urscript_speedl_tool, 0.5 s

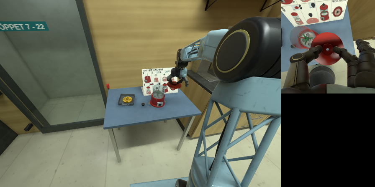R 294 422 762, 8 91 41, 100 -5 -7, 33, tips 0 -30 175, 30 94 177, 0 26 178, -30 94 176. Base. Head -6 35. Camera 701, 0 58 81, 100 0 0

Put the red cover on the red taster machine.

speedl(in_tool([0.079, -0.191, 0.003, 0.06, 0.01, -0.13]), a=5)
rq_move(224)
set_thumb([0.000, 0.000, 0.000])
set_index([0.000, 0.000, 0.000])
set_middle([0.000, 0.000, 0.000])
set_ring([0.000, 0.000, 0.000])
set_base([0.000, 0.000, 0.000])
set_head([0.00, 0.00])
